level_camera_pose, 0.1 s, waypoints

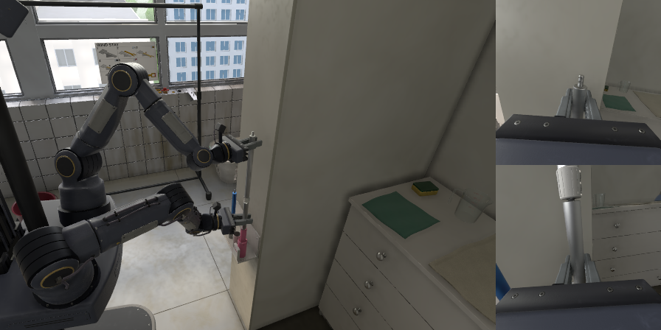R 71 905 986, 96 8 28, 28 0 -96, 19. L 70 549 992, 81 -1 59, 59 -1 -81, 19. Base. Camera 1715, 4 55 84, 100 -7 0
R518726496596508528528500404019 L517637498581499559559499419019 B500500500

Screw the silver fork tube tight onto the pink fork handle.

R516726499566508574575500433011 L518638495600500498498500400009
